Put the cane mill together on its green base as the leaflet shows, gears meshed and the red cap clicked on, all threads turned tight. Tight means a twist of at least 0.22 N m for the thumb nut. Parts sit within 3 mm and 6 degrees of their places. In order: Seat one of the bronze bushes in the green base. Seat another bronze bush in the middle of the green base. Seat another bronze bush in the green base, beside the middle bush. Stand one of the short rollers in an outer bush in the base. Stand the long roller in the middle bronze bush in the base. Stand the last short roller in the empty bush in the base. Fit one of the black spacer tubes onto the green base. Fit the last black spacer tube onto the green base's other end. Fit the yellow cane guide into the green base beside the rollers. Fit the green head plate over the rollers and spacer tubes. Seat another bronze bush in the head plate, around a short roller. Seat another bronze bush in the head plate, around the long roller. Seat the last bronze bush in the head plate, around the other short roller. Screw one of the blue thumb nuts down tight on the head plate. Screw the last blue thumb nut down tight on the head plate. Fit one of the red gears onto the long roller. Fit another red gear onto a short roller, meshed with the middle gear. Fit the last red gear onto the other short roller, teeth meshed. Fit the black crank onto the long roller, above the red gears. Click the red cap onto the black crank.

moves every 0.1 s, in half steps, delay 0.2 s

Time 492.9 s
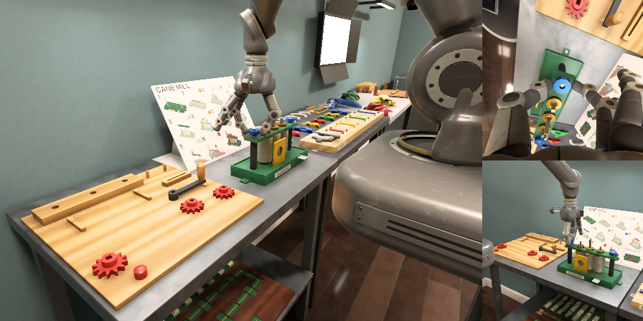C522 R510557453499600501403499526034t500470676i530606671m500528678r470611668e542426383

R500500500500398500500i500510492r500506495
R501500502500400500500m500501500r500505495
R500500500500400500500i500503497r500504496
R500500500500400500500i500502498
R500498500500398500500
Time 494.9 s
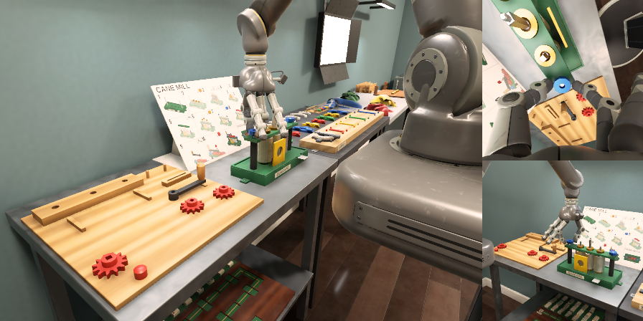C522 R510557453500600498536498407033t500471676i530624657m500528678r470624657e564428398

R502500501500548500500t500503499m500495499
R500500500500572500500t500511497i500495504m500485495r500495504
R500500500500590500500t500518494i500493506m500475490r500493506
R500500500500598500500t500520492i500492506m500472488r500492506
R500498500500600500500t500520492i500492506m500472488r500492506
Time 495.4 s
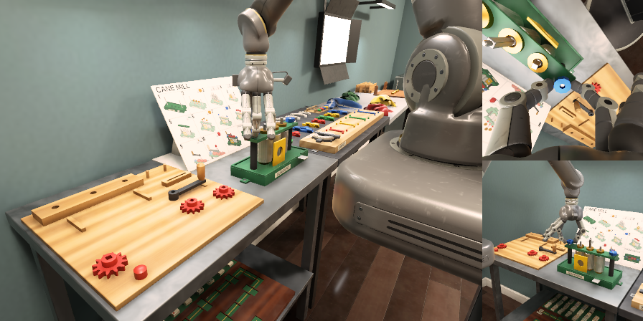C522 R510557454499600498497498400029t500473676i530624658m500525678r470624658e563428397

R501498498500600500500i500492506r500492506
R501498498500600500500t500519493i500492505r500492505
R500498500501600498500i500492505r500492505
R500498500501600498500i500492505r500492505
R500498500500598500500i500492505m500471488r500492505
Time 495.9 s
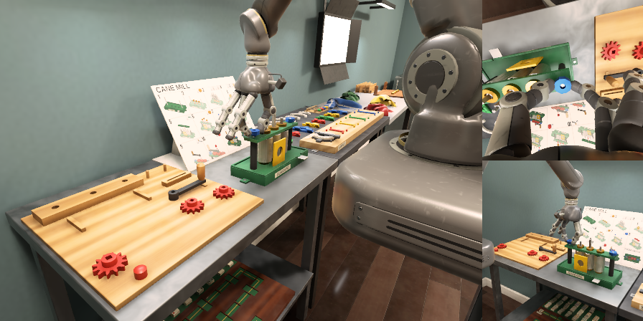C522 R510557454498600499417498445026t500474675i530611667m500524678r470611667e558426393

R500498500500598500500i500492505r500492504
R500498500500600500500i500491504r500491504
R500498500500600500500
R500498500501600498500
R500498500501600498500
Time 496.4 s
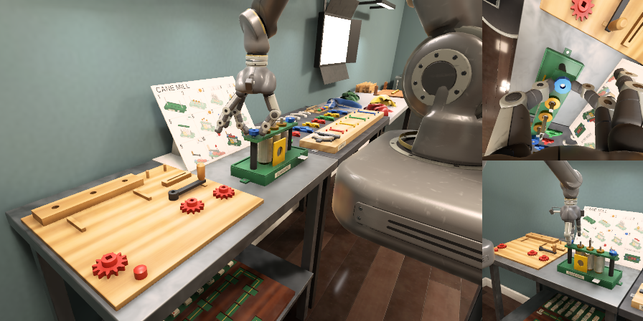C522 R510557454499600501407498537026t500474675i530599674m500524678r470599674e553425389

R500498500500600500500
R500498500500596500500
R500496500500580500500
R500496500500558500500
R500498500500530500500
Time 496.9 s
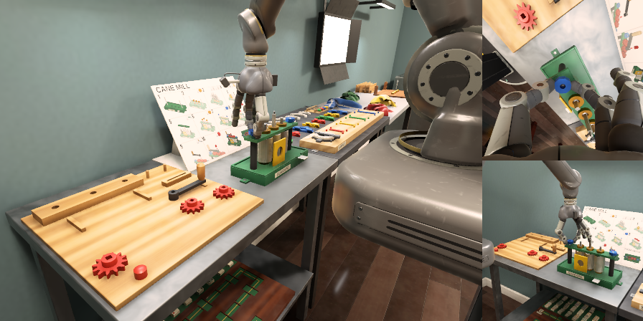C522 R510557454500600501476499597026t500474675i530595676m500524678r470596675e547426386

hold
hold
hold
hold
R500496500
hold
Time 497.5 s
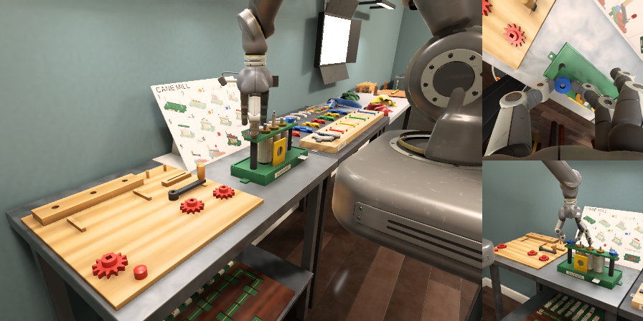C522 R510557454500600501503499600026t500474675i530595676m500524678r470596675e545426385

hold
R500496500500498500500t500510497m500485495
R500496500500492500500t500499500m500499500
R500498500500474500500t500499500m500501500
R500498500500454500500t500498500m500503500
R501498498500428500500t500498500m500503500
R501500498500408500500i500502499r500502499
R502500501500400500500t500498500
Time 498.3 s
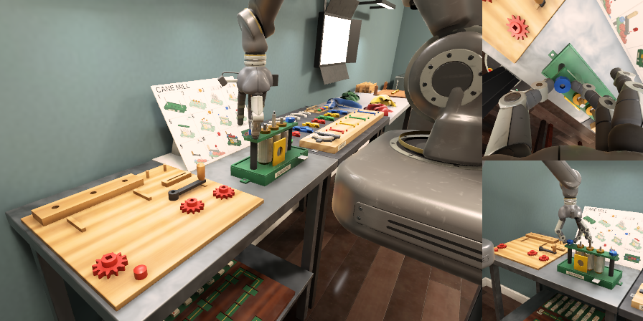C522 R510557454500600502483498599031t500472676i530595676m500526678r470596675e546426385

R502500501498400499500i500505498r500505498
R500500500500398500500i500514493r500513493
R500502500500398500500i500517490m500501500r500516491
R500500500500400500500i500516490r500516490
R500500500500400500500i500514490r500513491
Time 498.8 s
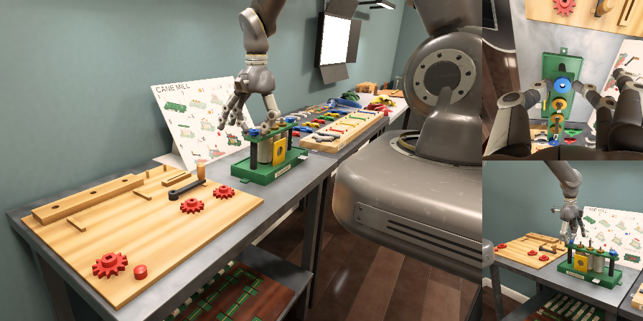C522 R510557454499600501411498545035t500469676i530601673m500528678r470601673e552425388

R500500500500398500500i500510492r500510493
R502500501500398500500i500508494r500508494
R502500501500400500500r500505496
R500500500500400500500
R498500499500400500500
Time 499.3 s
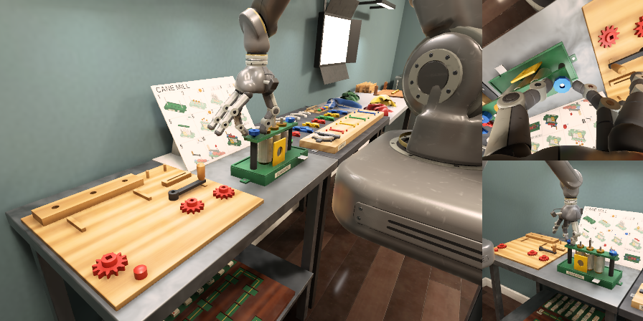C522 R510557454498600500413499450036t500469676i530622659m500529678r470622659e557426392

R499500502500398500500
R499500502500398500500
R500500500500402500500
R500500500500422500500
R500500500500444500500
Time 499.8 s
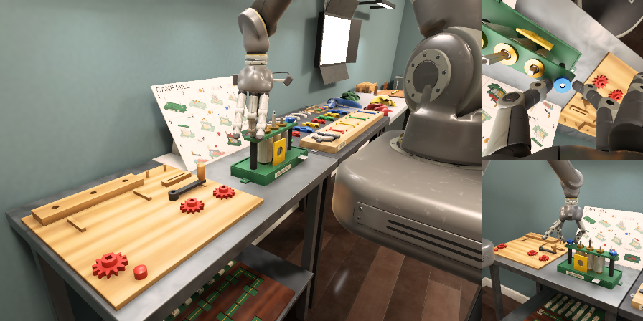C522 R510557454499600499493499400036t500469676i530624657m500529678r470624657e563427396

R500500500500470500500
hold
hold
hold
hold
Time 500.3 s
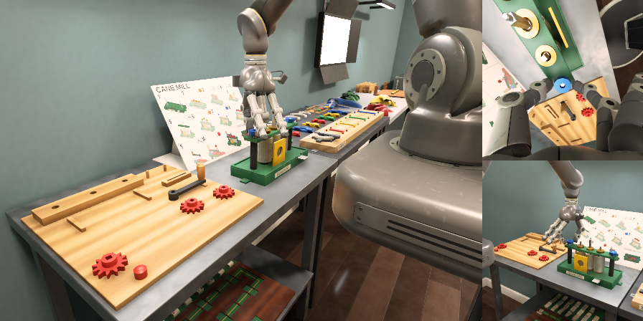C522 R510557454500600499538499407036t500469676i530624657m500529678r470624657e565428398

hold
R500502500
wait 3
R500498500500502500500t500505500m500495500
R500498500500504500500
R500498500500508500500t500505500m500495500
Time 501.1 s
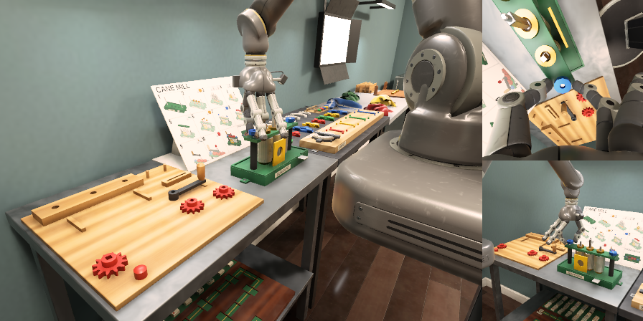C522 R510557454500600499537499407036t500469676i530624657m500529678r470624657e565428398

R501500498500514500500t500503499m500495498
R501500498500530500500t500510496i500497502m500484494r500496503
R500500500500548500500t500517493i500493506m500474489r500493506
R500498500500570500500t500519493i500490508m500473489r500493506
R500498500500590500500t500519493i500492506m500473489r500492506
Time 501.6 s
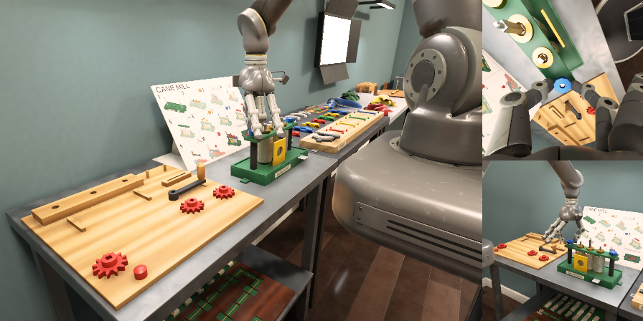C522 R510557454500600499524499403028t500473676i530623658m500524678r470623658e564428398

R500498500500598500500i500494504r500492506
R500498500500600500500r500492506
R500498500500600500500i500501500r500492505
R501498498500600500500r500492505
R501498498500600500500
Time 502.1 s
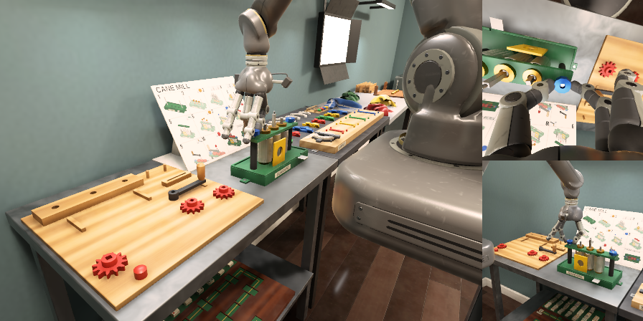C522 R510557454499600499444498417026t500474675i530606672m500524677r470612667e560427394

R500498500500600500500i500499500r500493504
R500498500500600500500i500496502
R501496498500600500500i500495503
R501496498500600500500i500494503r500497501
R500498500500600500500
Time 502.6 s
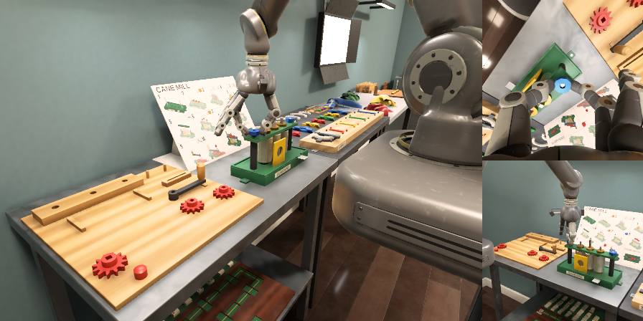C522 R510557454498600500400498499026t500474675i530606671m500524677r470601674e554426390

R500498500500598500500i500496502r500497501
R500496500501598498500i500496502r500496501
R498496499501600498500
R500498500500596500500
R500496500500578500500
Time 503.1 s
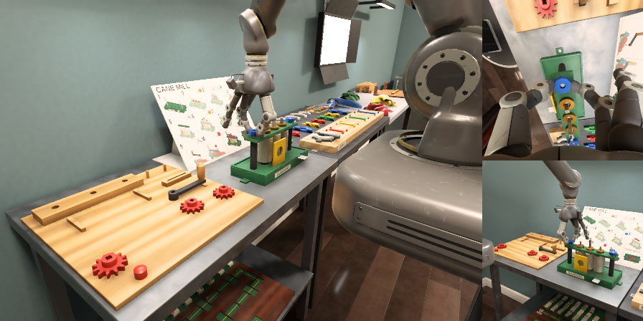C522 R510557454500600502442499582026t500474675i530599675m500524677r470596675e549425387

R500496500500558500500i500498501
R500496500500532500500
hold
hold
hold
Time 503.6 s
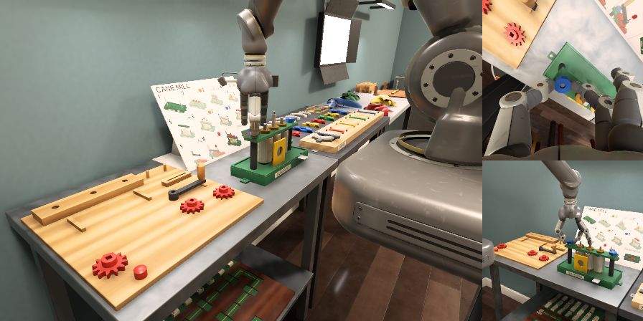C522 R510557454501600501502499600026t500474675i530597676m500524677r470594676e545426384

hold
hold
R500494500
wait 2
R500494500500498500500t500510497m500486495
R500496500500492500500t500501500m500499500
R501496498500474500500t500499500m500501500
R501496498500454500500t500498500m500502500
R500498500500428500500t500498499m500502499
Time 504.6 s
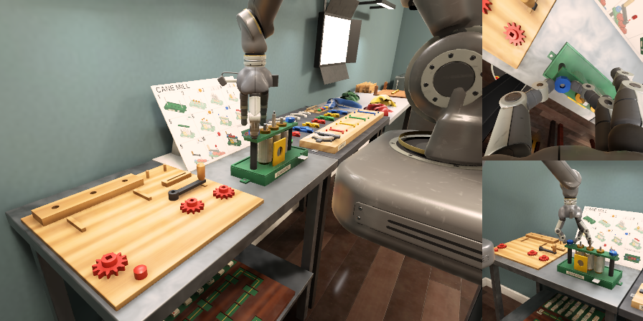C522 R510557454501600501501499600028t500473676i530596676m500524678r470594676e545426384

R500500500500408500500i500502499r500502499
R502500501498400499500
R501500498498398499500t500499500
R500500500500398500500i500513493m500501501r500513494
R500500500499398502500r500512494
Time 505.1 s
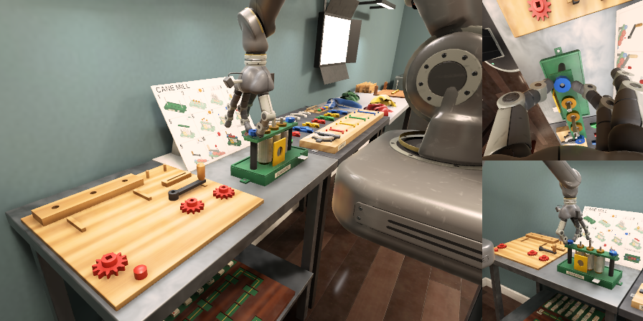C522 R510557454500600502442498582033t500471675i530596676m500527677r470595676e549425387

R500500500499400502500i500515491r500514492
R502500501500400500500i500512491r500514490
R500500500500400500500t500499500i500510493r500512492
R500500500500398500500i500508493r500509493
R500500500500398500500i500506495m500501500r500507495
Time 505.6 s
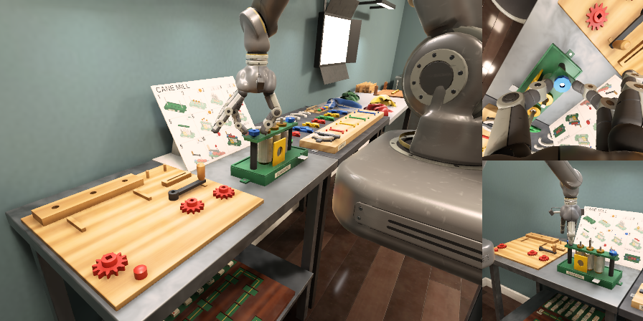C522 R510557454498600500401498488035t500470675i530614666m500528678r470612667e555425390

R500500500500400500500i500505496r500505496
R500500500500400500500i500504497
R500500500500400500500r500501499
R499500502500400500500r500503497
R499500502500402500500
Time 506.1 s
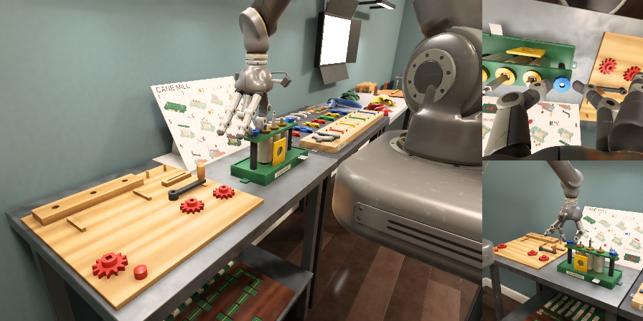C522 R510557453499600499455498411036t500469675i530624658m500529678r470623659e560426394

R500500500500420500500
R501500498500442500500
R501500498500470500500
R500500500500492500500
hold
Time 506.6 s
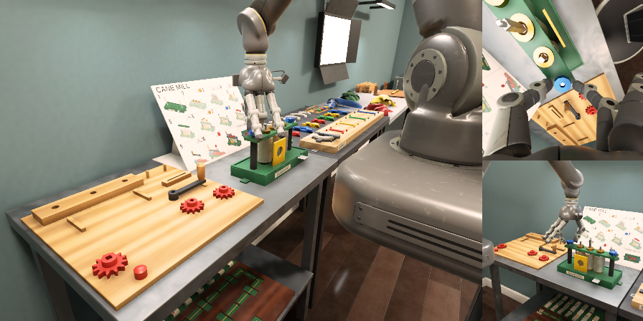C522 R510557454500600498534498406037t500469675i530625657m500529678r470622659e565428398

hold
R500500500
hold
R500502500
R500504500
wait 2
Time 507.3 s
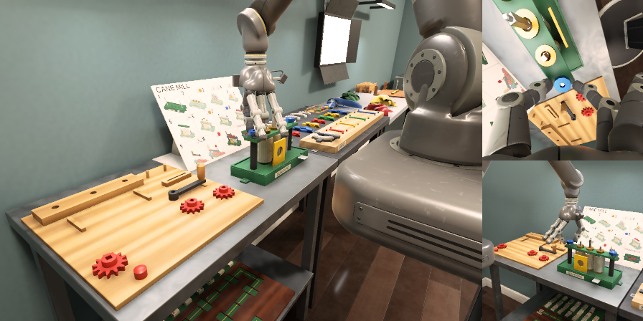C522 R510557454500600498537498407037t500469675i530625657m500529678r470622659e565428398

hold
R500500500500502500500t500504500m500495500r500502498
R500500500500504500500
R500498500500508500500m500495500
R500498500500514500500t500499501m500499500
R498500499500530500500t500506498i500498501m500489496r500502498
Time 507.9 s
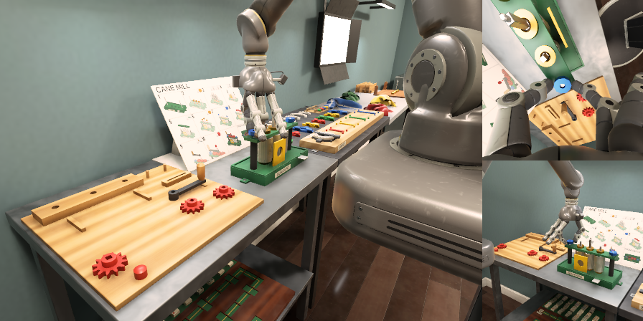C522 R510557454500600498536498407032t500471675i530625657m500526678r470622660e564428398

R498500499500548500500t500513496i500495504m500479492r500498501
R500500500500572500500t500519493i500493506m500471488r500494504
R502498501500590500500i500492506r500493505
R502498501500598500500t500519494i500492506m500472489r500495504
R502498501500600500500i500492506r500498501
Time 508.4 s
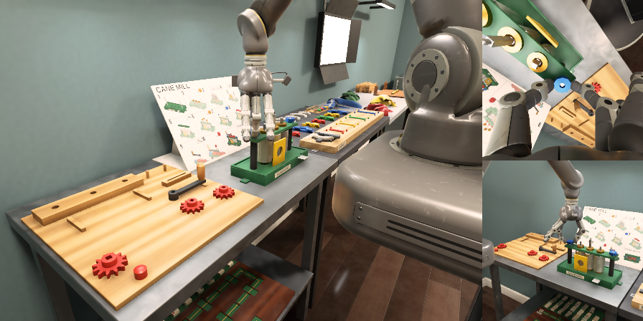C522 R510557454499600498497498400028t500473675i530620661m500524677r470615665e562428397

R502498499500600500500i500492505
R501498498500600500500i500492505r500500499
R501498498500600500500t500518493i500492505
R501498498500600500500i500492505r500504497
R501498496500600500500i500492504r500505497
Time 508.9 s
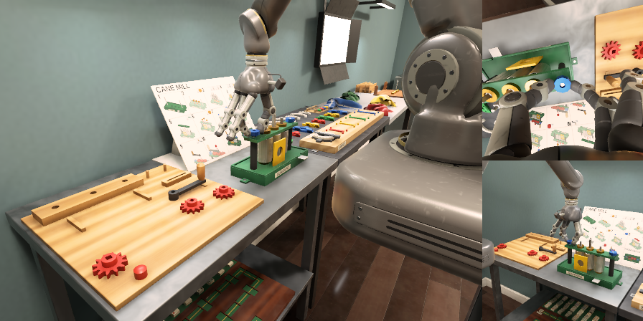C522 R510557454498600500417498444027t500473675i530607670m500524678r470604673e557426393

R501498496498600499500
R499498498498600499500
R499498498501600498500i500496501
R499498498501598498500
R499498498500598500500
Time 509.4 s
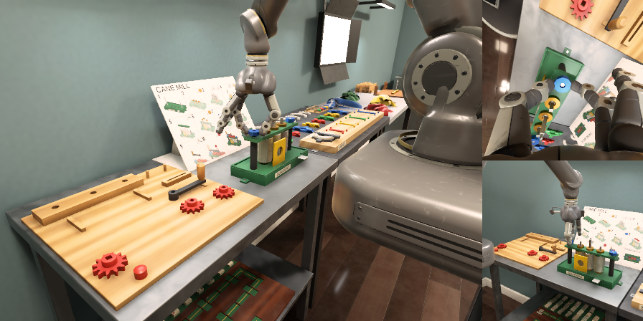C522 R510558454498600501404498528027t500473675i530598675m500524678r470606671e552426389

R499498498500600500500
R497498497500598500500
R497498497500580500500
R498498499500556500500
R498498499500530500500
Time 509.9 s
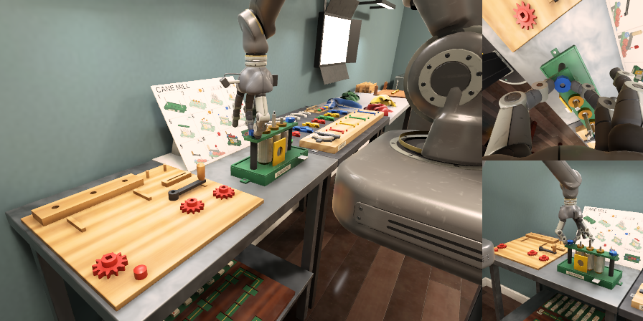C522 R510558454500600502477499597027t500473675i530594676m500524678r470608670e546426385

hold
hold
R496498499500496500500t500514495m500479492
R496498499500490500500t500505499m500492498
R498500499500474500500t500499500m500501500
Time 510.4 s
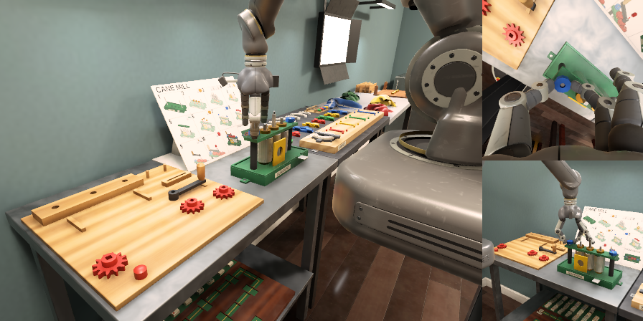C522 R510558454501600502504498600027t500473675i530594676m500524678r470608670e544426384

R498500499500452500500t500498500m500502500
R498500499498426499500t500497500m500502500
R500500500498406499500
R502500501500400500500t500499500i500506498m500502500r500503498
R502500499500398500500t500499500i500518491r500508494
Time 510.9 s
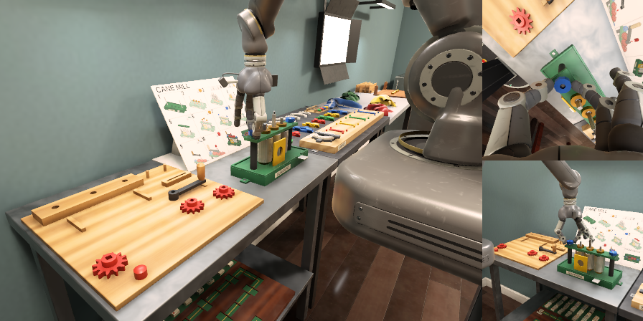C522 R510557454500600502468499595032t500471676i530594676m500527678r470608670e546426385

R500500500500398500500i500520489r500511492
R499500502500400500500i500518489r500508494
R500500500500400500500i500514490r500506495
R500500500500398500500i500510492r500505496
R500500500498398499500r500505496
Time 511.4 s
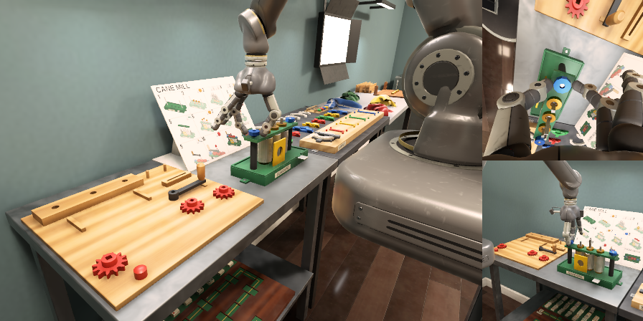C522 R510558454499600501404499527036t500469676i530614666m500528678r470615665e552425389

R500500500498400499500i500503497
R500500500499400502500r500505495
R500500500499398502500r500504496
R502500501500398500500i500504497r500504496
R499500502500400500500r500503497
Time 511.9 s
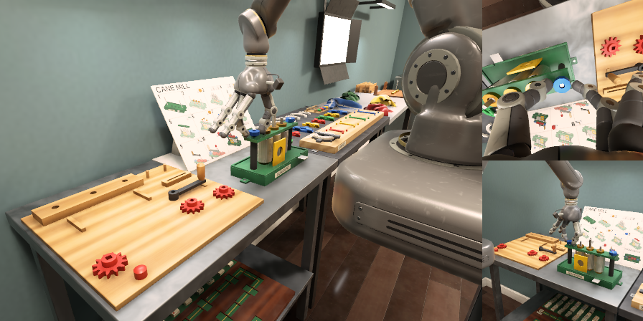C522 R510558453498600499424498435036t500469676i530622659m500529678r470621660e558426393

R500498500500400500500i500503497
R500500500500402500500i500501499
R500500500500420500500r500503497
R500500500500444500500r500503497
R500500500500470500500r500506494
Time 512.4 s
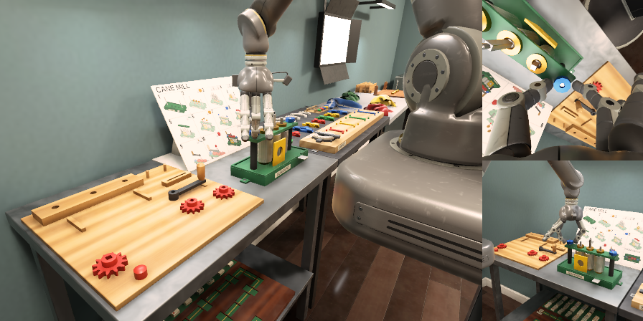C522 R510557454500600498511498401036t500469676i530625657m500529678r470619662e563428397

hold
hold
R500500500500504500500t500504500m500496500
R500500500500506500500t500505500m500495500
R500500500500508500500m500495500
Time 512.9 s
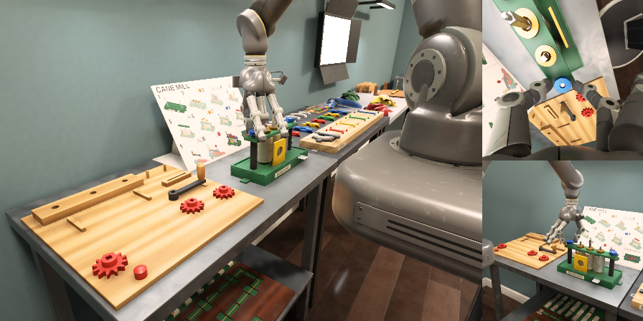C522 R510558454500600498538498407036t500469676i530625657m500529678r470619662e565428399

R500500500500514500500t500501500m500499500
R501500498500530500500t500506498i500497503m500489496r500504496
R501500498500548500500t500513496i500493506m500479492r500501499
R500500500500572500500t500519493i500493506m500471488r500497502
R500498500500590500500i500492506r500495504
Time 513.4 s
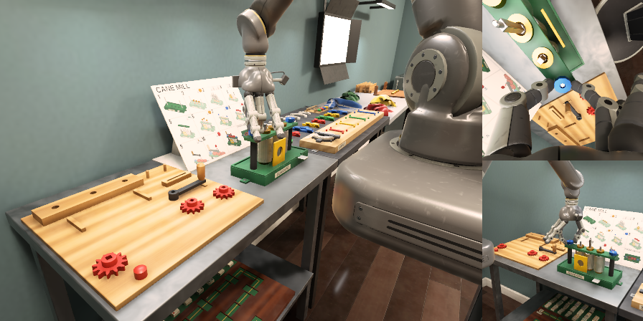C522 R510558454500600498524498403029t500472676i530625657m500525678r470619662e564428398

R500498500500598500500t500519493i500492506r500495504
R500498500500600500500i500492506r500497502
R500498500500600500500i500492505
R500498500500600500500i500492505r500498501
R501498498500600500500i500492505r500497502
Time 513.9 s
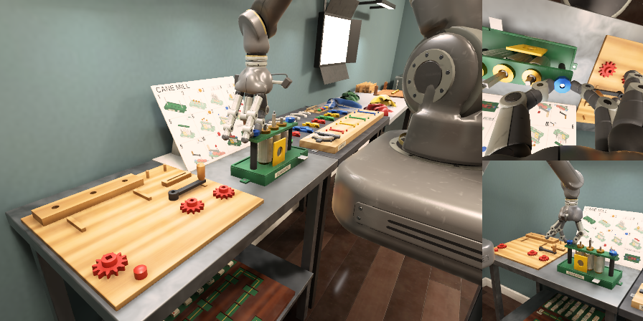C522 R510558454499600499444498417026t500474675i530613666m500523677r470610669e559427395

R501498498501600498500i500492505r500496502
R501498498501600498500i500493504r500496502
R501498498500600500500
R501498498500598500500m500472489r500495502
R501498498500600500500i500498501r500495503
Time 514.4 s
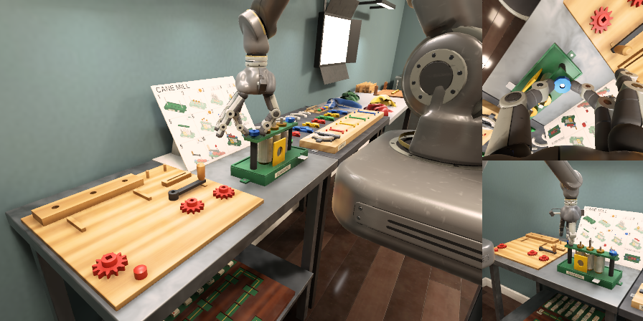C522 R510558454499600500400499500026t500474675i530601674m500523677r470605672e554426390

R499498498500600500500i500498501r500494503
R499498498500600500500
R498498499500600500500
R498498499500596500500i500499500m500472488r500497501
R499498498500578500500
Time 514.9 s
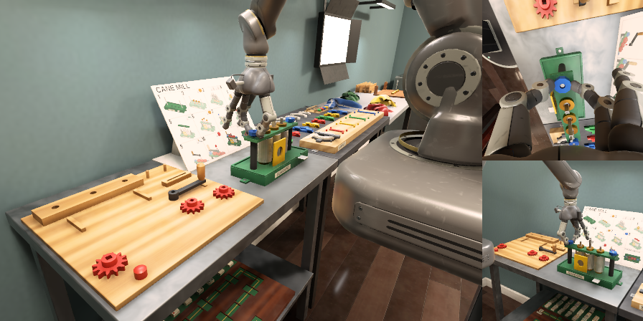C522 R510558454499600501443499582026t500474675i530598675m500523678r470598675e548426387

R499498498500556500500
R498498499500530500500i500498501r500499500
R498498499500510500500
hold
hold
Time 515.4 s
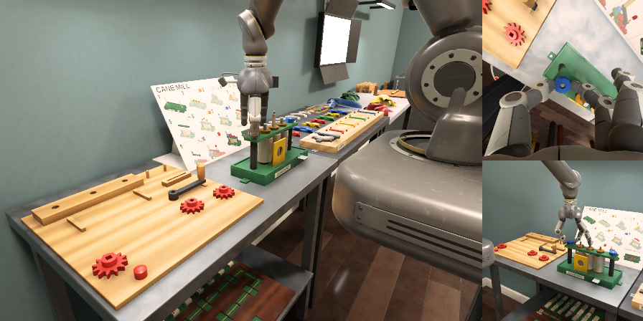C522 R510558454500600502503498600026t500474675i530596676m500523678r470595676e544426384

R498498499500496500500t500510497m500485495
R498498499500490500500t500499500i500501500m500499500
R498498499500474500500t500498500m500501500
R500500500498452499500t500497500m500502500
R501500498498426499500t500497500m500503500
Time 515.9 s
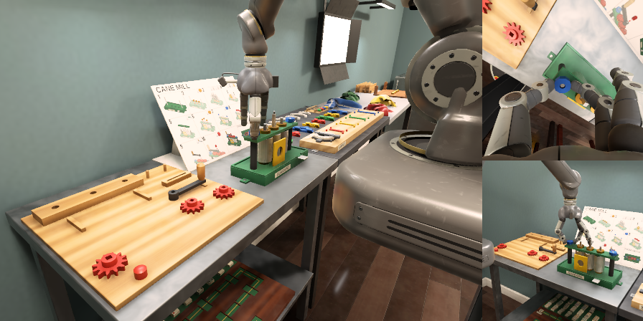C522 R510558454500600502499498600029t500473676i530596676m500525678r470594676e544426384

R501500498500406500500
R502500501500400500500
R502500501500398500500i500509495r500510495
R500500500500398500500i500515491m500501500r500517491
R500500500500400500500i500516490r500517491
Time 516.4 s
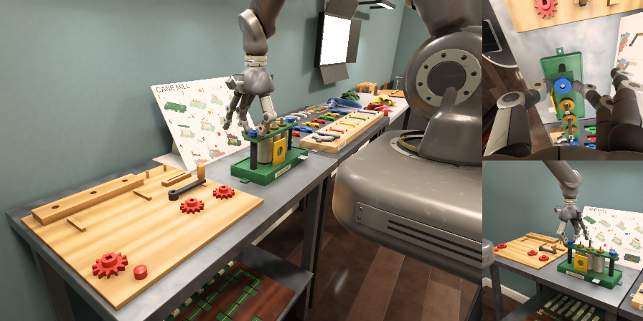C522 R510558454499600501428499569035t500469676i530596676m500528678r470595676e549426387

R500500500500400500500i500516489r500516489
R499500502500398500500i500515489r500514490
R500500500500398500500i500511491r500511491
R500500500500398500500
R502500501498400499500i500503497r500502498
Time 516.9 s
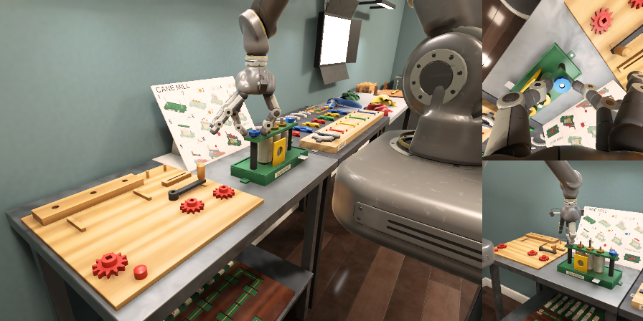C522 R510558454499600501401499488036t500469676i530618663m500529678r470617663e555426391

R502500501498400499500r500505496
R500500500499400502500r500505496
R498500499499400502500
R500500500500400500500
R499500502500402500500
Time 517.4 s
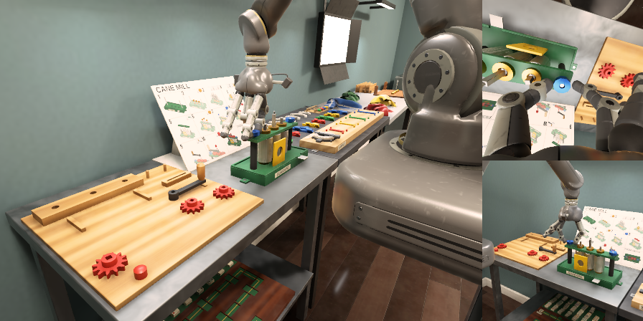C522 R510558453499600498464498407036t500469676i530624657m500529678r470624657e560427395

R499500502500420500500
R500500500500444500500
R501500498500470500500
hold
R500500500
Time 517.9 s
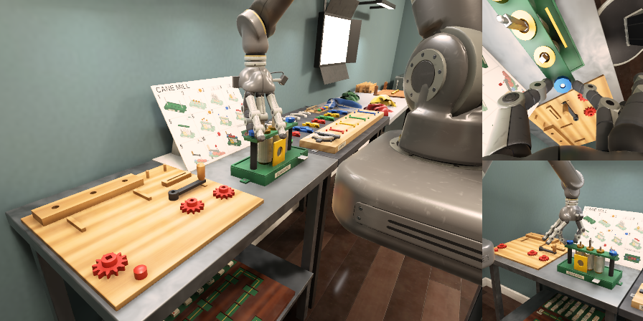C522 R510558454500600498536498407036t500469676i530624657m500529678r470623658e564428399

hold
Rt500504500m500495500
R500500500500502500500t500505500m500494500
R500498500500506500500t500505500
R500498500500510500500t500503499m500495498
R500500500500514500500t500510497i500496504m500484494r500498501
